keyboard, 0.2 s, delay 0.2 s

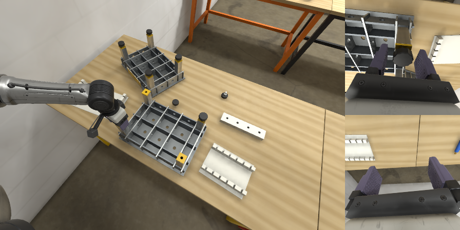R 539 396 53, 0 100 0, 92 0 -39, 94. L -220 543 280, -1 100 0, -82 -1 57, 55. Base. Head 23 60. Camera 706, 0 87 50, 100 0 0

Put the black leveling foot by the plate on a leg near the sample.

L> d2 r14 w2 q1
